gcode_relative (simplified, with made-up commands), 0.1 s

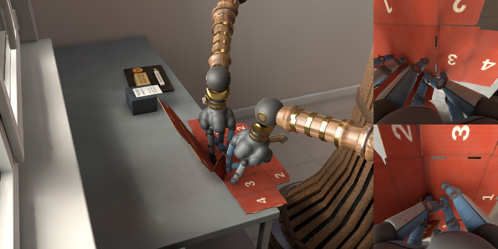R 556 180 821, -1 1 -100, -93 37 1, 0, tips 0 26 160, 30 5 189, -1 34 190, -31 3 190. L 475 305 827, 21 -20 -96, -91 32 -26, 0, tips 0 -26 162, 32 -5 189, -1 -34 189, -32 -4 190. Base. Camera 591 1298 1675, 5 -83 -56, -100 -6 0

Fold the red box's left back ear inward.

T1 M100 (middle) -0.2 -1.1 0.0
T1 M100 (ring) -1.2 0.0 0.1
T2 G91 G1 X-1.0 Y5.7 Z-0.1 A0.1 B-0.9 C-6.0 S0.0
T2 M100 (middle) 1.0 1.3 -0.7
